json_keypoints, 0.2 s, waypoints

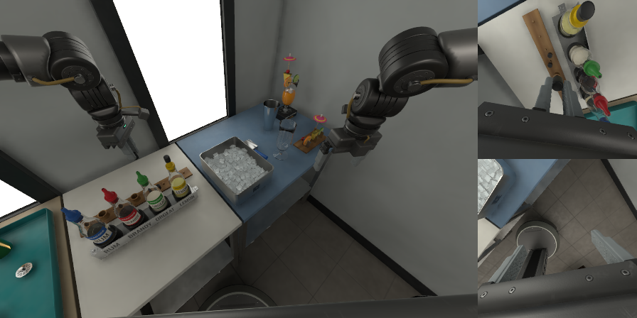R 450 -310 281, 0 0 -100, 9 -100 0, 110. L 545 321 264, 1 0 -100, -100 -2 -1, 18. Base. Camera 130 -4 668, 68 -4 -74, -5 -100 0
{"right": {"points": [450.7, -310.2, 400.7, 444.0, -245.2, 280.9, 456.4, -374.6, 280.5]}, "left": {"points": [544.0, 320.7, 383.9, 525.9, 320.2, 263.8, 563.8, 321.1, 264.0]}, "base": [0.0, 0.0, 0.000]}

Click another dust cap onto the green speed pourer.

{"right": {"points": [450.5, -310.3, 400.9, 444.0, -245.3, 281.1, 456.4, -374.7, 280.7]}, "left": {"points": [499.2, 303.1, 398.7, 489.1, 302.8, 278.7, 509.1, 303.3, 278.7]}}
